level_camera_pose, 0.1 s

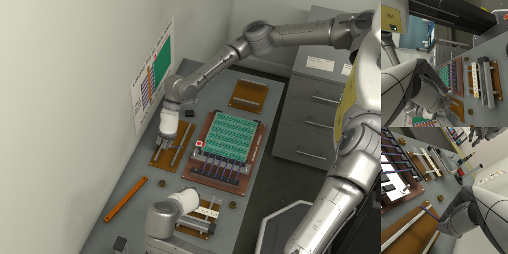R -73 1394 1065, -25 97 -4, -6 -5 -100, 0, tips 17 40 135, 17 59 136, 6 47 76, -11 44 68. L -14 1255 744, -28 76 58, -90 0 -43, 2, tips 16 -37 134, 17 -65 135, 7 -47 80, -11 -43 71. Base. Camera 1465, 1 77 64, 100 -1 0
R482848516475597496494495400000t500500500i500500500m500500500r500500500 L496814436472576558410500457002t500500500i500500500m500500500r500500500 B500500500

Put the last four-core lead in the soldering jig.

R485846515477597492511495401000t500503499i500497499 L496814436472576558410500457003
